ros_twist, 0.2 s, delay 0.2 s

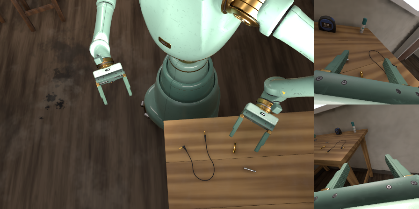R 387 -34 73, 43 87 -24, 90 -44 3, 88. L 227 429 95, 95 13 -29, 17 -98 14, 85. Camera 637 472 1091, -29 -33 -90, -67 74 -6

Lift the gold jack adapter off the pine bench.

right_twist: {linear: {x: -0.069, y: 0.120, z: 0.021}, angular: {x: 0.14, y: 0.69, z: -0.09}}
right_gripper: {position: 0.069}
left_twist: {linear: {x: 0.017, y: -0.015, z: -0.040}, angular: {x: -0.04, y: 0.35, z: 0.06}}
left_gripper: {position: 0.062}
